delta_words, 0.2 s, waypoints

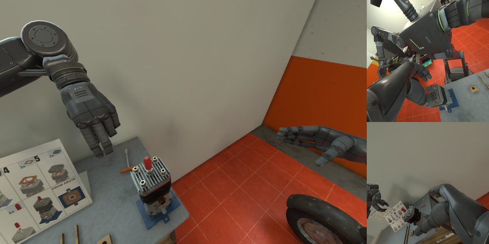R 304 268 252, -97 17 -14, -14 6 99, 96, tips 15 -12 123, 21 106 124, 4 106 125, -13 107 122, -28 104 102. L -197 240 225, 3 100 -5, -71 6 70, 37, tips 15 -21 124, 24 -72 126, 7 -72 125, -10 -40 66, -21 -39 60. Base. Camera 638, 0 61 80, 100 0 0

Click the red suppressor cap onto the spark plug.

R right 0t500500500m500500500r500500500 L left 1 down 1 away 1 tipaway 0 open 1t500500500i500500500m500500500r500499499l501500499 B500500500
